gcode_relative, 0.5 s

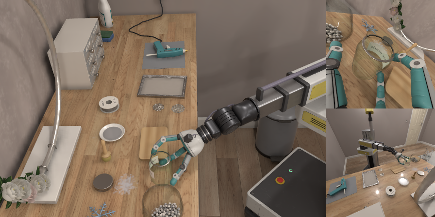R 260 790 52, 34 86 -37, 93 -37 0, 96, tips 0 -96 140, 31 18 147, -31 18 147. Camera -367 1261 939, 60 -47 -65, -66 -75 -6

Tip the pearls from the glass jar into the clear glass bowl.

G91 G1 X-20.5 Y-64.9 Z15.6 A3.5 B-1.7 C0.0 S96.3
